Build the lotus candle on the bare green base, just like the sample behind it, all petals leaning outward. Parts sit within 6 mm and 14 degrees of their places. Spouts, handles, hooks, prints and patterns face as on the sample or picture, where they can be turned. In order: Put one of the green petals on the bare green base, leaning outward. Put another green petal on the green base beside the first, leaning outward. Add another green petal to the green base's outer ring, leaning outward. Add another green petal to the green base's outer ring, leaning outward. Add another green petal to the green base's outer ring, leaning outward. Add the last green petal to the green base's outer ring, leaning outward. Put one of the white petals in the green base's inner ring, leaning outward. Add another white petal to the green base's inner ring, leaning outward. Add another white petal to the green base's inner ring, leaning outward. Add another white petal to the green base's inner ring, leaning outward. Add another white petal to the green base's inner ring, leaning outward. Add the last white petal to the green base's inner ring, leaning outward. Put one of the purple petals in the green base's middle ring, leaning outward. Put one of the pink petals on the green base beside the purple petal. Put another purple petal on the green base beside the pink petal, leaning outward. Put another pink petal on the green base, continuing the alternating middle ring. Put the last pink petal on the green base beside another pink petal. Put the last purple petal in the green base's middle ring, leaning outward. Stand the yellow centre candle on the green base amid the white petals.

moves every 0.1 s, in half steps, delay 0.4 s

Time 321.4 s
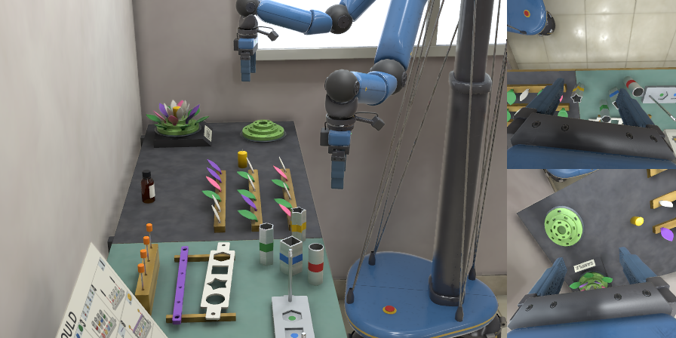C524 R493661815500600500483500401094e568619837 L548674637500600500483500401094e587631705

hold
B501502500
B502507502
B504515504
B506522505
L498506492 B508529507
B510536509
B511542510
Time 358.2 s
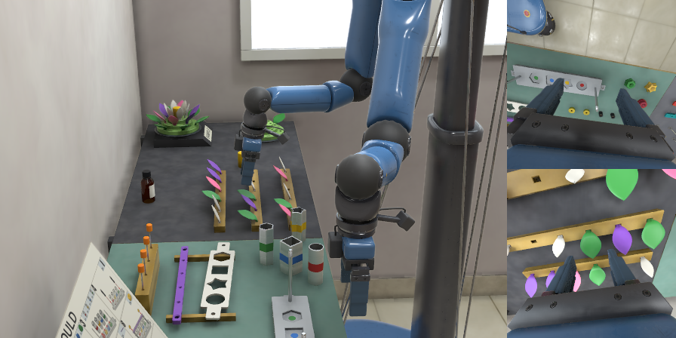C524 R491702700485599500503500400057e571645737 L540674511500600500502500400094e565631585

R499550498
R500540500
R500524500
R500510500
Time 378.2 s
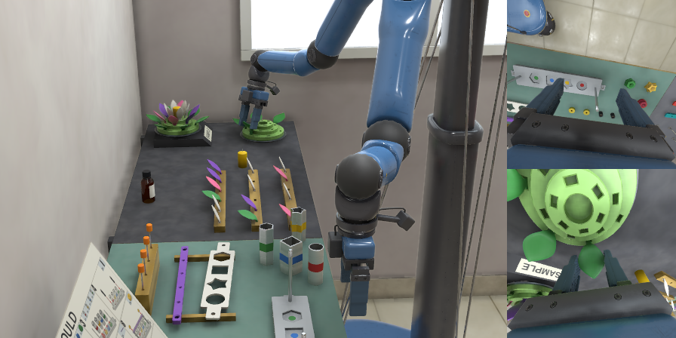C524 R491710825478594475573499431043e550632778 L540674511500600500502500400094e565631585

R502512499501500497500
R502514499
R502516499501500497500
R503516501
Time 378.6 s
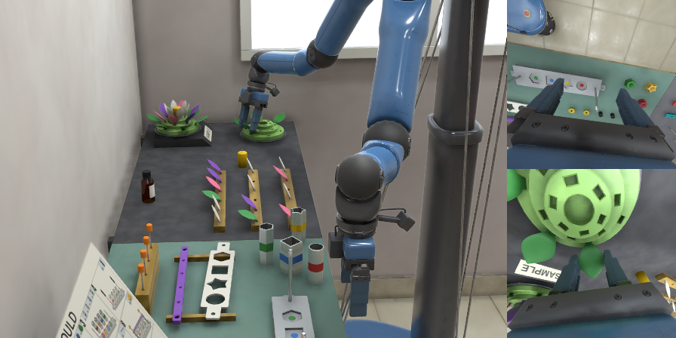C524 R491711825477594476573500431043e550632779 L540674511500600500502500400094e565631585

R503518501501500497500
R503516501504500495500
R503512501508500493500
R503508501508500490500
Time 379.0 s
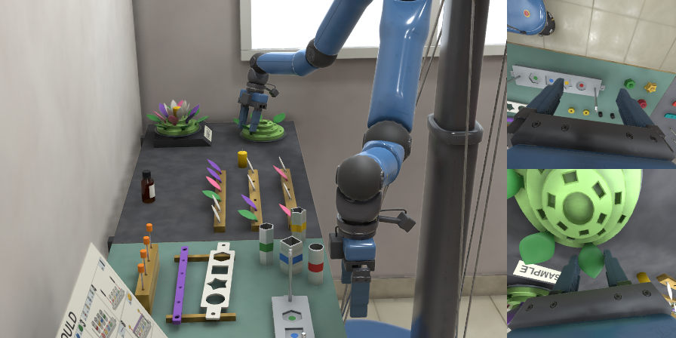C524 R490712825478595476573499431043e549632779 L540674511500600500502500400094e565631585

R503508501508500490500
R503508501506500494500
R504506502
hold
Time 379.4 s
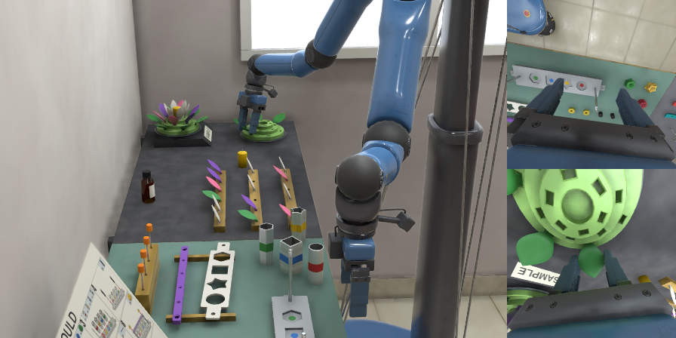C524 R490713825481596480573500431043e549632778 L540674511500600500502500400094e565631585

hold
R502506499507500491500
R498504497513502487510
R498504497512502488500
hold
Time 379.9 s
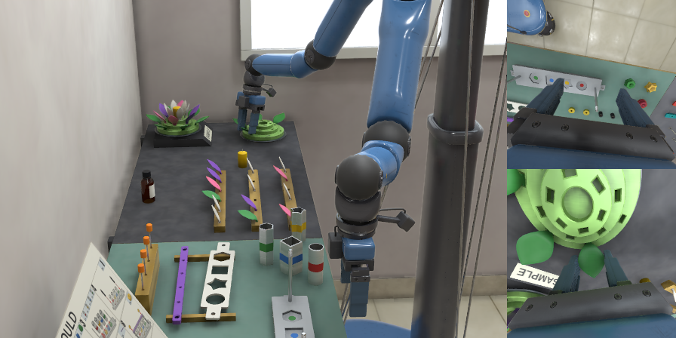C524 R490713824484597483573500431043e548632777 L540674511500600500502500400094e565631585

hold
R500498500
hold
hold
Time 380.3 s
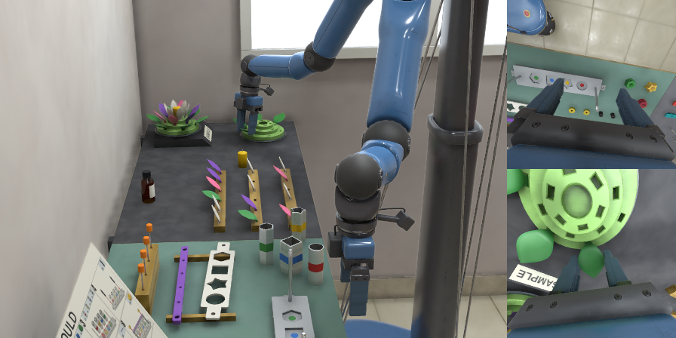C524 R490714824491599490572499431047e548633774 L540674511500600500502500400094e565631585

R500500500502500499500
hold
R500500500500500500500
hold
hold
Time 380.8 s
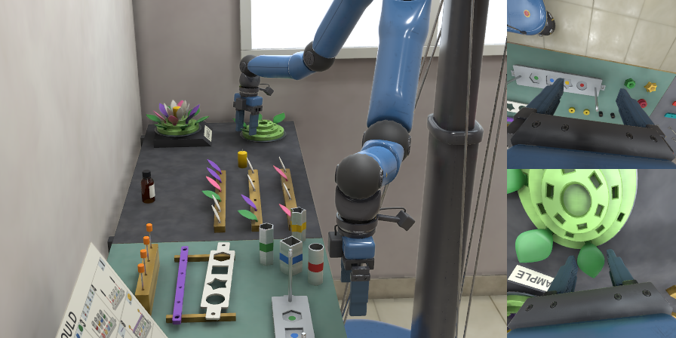C524 R490714824491599490572499431053e547633774 L540674511500600500502500400094e565631585

R500482500
R500460500500500500504
R500432500
R500412496
R500410481503504501500
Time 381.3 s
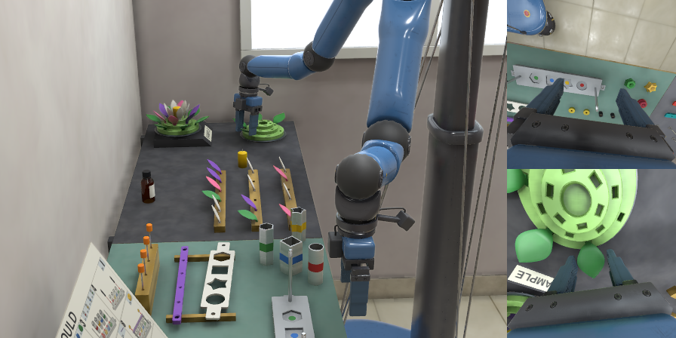C524 R489714824492599490572499431053e547633774 L540674511500600500502500400094e565631585

R499420463507508503500
R499444431510512506500
R498468403512514509500
R499486384512516509500
